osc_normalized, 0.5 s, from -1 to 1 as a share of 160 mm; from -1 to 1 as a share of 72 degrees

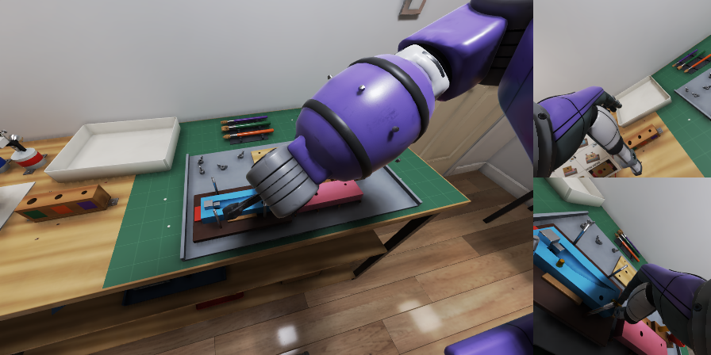R 437 -113 61, 5 -25 -97, 100 -3 6, 0, tips 15 36 124, 17 57 126, 7 44 63, -10 42 56. L 477 353 328, 0 0 -100, -100 0 0, 96, tips 15 12 123, 21 -106 124, 4 -106 125, -13 -107 122. Base. Head -14 48. Camera 176 -19 426, 65 -16 -74, -24 -97 0

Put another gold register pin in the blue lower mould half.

[0.000, 0.000, 0.000, 0.000, 0.000, 0.000, 0.84, -0.002, -0.030, 0.002, -0.006, 0.038, -0.006, 0.000, -0.012, 0.034, 0.000, -0.014, 0.040, 0.000, 0.000, 0.000, 0.000, 0.000, 0.000, -1.00, 0.000, 0.000, 0.000, 0.000, 0.000, 0.000, 0.000, 0.000, 0.000, 0.000, 0.000, 0.000, 0.000, 0.000, 0.000, 0.000, 0.000]
